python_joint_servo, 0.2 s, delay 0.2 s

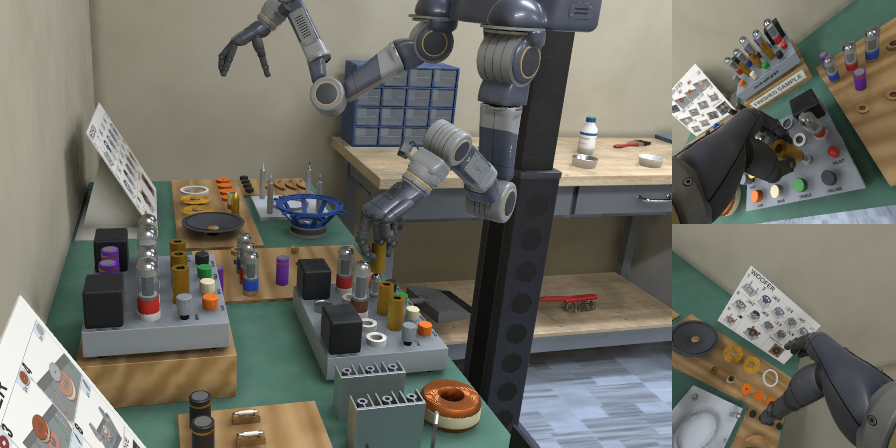R joints 11 63 23 89 -4 -115 -32, 541 -376 375, 0 0 -100, 100 0 0, 96, tips 15 -12 123, 21 106 124, 4 106 125, -13 107 122, -28 104 102. L joints 26 1 14 118 18 -86 -26, 382 367 142, 1 -2 -100, -98 -17 0, 19, tips 14 -28 124, 23 -62 126, 6 -63 125, -10 -43 56, -22 -42 51. Torso joints 694. Base. Camera 774 1481 595, -25 -91 -33, -97 25 6
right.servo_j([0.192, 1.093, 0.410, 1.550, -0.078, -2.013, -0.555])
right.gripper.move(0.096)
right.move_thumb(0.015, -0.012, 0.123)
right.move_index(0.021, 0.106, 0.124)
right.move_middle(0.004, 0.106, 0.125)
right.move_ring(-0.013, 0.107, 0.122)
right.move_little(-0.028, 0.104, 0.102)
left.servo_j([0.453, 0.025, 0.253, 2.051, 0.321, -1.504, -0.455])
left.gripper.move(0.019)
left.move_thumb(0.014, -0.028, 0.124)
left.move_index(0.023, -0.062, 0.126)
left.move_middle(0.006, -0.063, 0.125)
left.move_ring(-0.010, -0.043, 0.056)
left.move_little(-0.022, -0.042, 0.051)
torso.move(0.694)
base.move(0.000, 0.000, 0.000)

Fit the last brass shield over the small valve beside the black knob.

left.servo_j([0.454, -0.025, 0.255, 1.996, 0.351, -1.406, -0.479])
left.gripper.move(0.004)
left.move_thumb(0.016, -0.049, 0.118)
left.move_index(0.022, -0.050, 0.122)
left.move_middle(0.006, -0.055, 0.122)
left.move_little(-0.021, -0.042, 0.051)
